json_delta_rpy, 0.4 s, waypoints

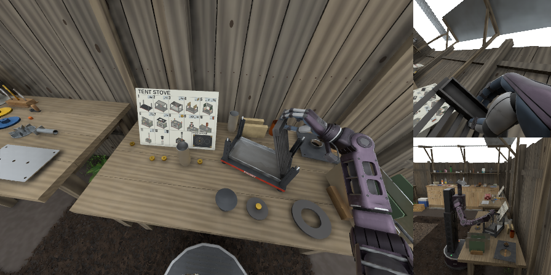R 551 -217 993, 45 76 -47, 23 42 88, 24, tips 12 19 104, 19 55 105, 5 56 106, -8 36 47, -18 35 43. Base. Head 8 46. Camera 132 8 1307, 69 9 -72, 13 -99 0

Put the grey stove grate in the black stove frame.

{"arm": {"position": {"x": 37.3, "y": 81.9, "z": -64.9}, "rotation": {"roll": -26.6, "pitch": 14.9, "yaw": -0.6}, "grip": 0.12, "thumb": {"thumb_x": 4.0, "thumb_y": 36.1, "thumb_z": -16.8}, "index": {"index_x": -1.3, "index_y": -14.4, "index_z": -4.7}, "middle": {"middle_x": -0.3, "middle_y": -11.9, "middle_z": -4.3}, "ring": {"ring_x": -0.1, "ring_y": -0.7, "ring_z": 0.7}, "little": {"little_x": 0.3, "little_y": 0.0, "little_z": 0.0}}, "base": {"forward": -0.2, "left": 0.1, "turn_left": 0.0}}
